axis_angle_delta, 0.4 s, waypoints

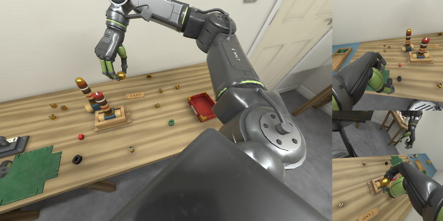R 473 -173 263, -1 0 -100, -30 95 0, 23, tips 15 28 124, 24 68 126, 6 64 125, -10 42 56, -22 42 51. L 403 174 236, 0 -39 -92, -100 1 -1, 29, tips 16 -16 107, 16 -77 108, 6 -44 74, -10 -40 66, -21 -39 59. Base. Head -41 53. Camera 78 -49 548, 45 -40 -80, -66 -75 0

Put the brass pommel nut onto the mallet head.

right position: 5.8 9.3 -0.6; rotation: 0.03 -0.03 1.00 10.3; gripper: 0.8; thumb: 0.2 1.9 -0.6; index: -0.2 -1.1 -0.3; middle: 0.1 -0.7 -0.3; ring: 0.0 0.0 0.0; little: 0.1 -0.1 0.0
left position: 0.0 0.1 0.0; rotation: -1.00 0.06 -0.07 0.1; gripper: 3.0; thumb: -0.1 0.0 0.1; index: 0.0 -0.1 0.0; middle: 0.0 0.0 0.0; ring: -0.1 0.0 0.1; little: 0.0 0.0 0.0
base: 0.0 0.0 0.0
